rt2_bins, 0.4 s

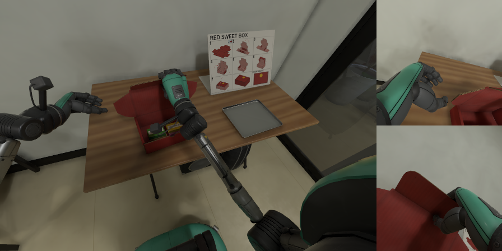R 610 -111 921, 90 8 -44, 43 5 90, 4, tips 16 38 122, 21 60 124, 4 53 125, -12 59 121, -27 81 109. L 602 114 873, 27 -75 -61, -94 -34 1, 36, tips 15 -21 124, 21 -72 125, 4 -72 125, -12 -73 122, -28 -75 109. Base. Head -20 41. Camera 151 -27 1245, 58 -25 -77, -33 -94 6

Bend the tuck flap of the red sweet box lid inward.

0 134 114 136 121 179 114 233 128 125 128 128 131 128 128 133 129 128 131 128 128 131 128 128 128 128 128 128 128 160 128 128 128 128 128 128 128 128 128 128 128 128 128 128 128 128 128 128 128 128
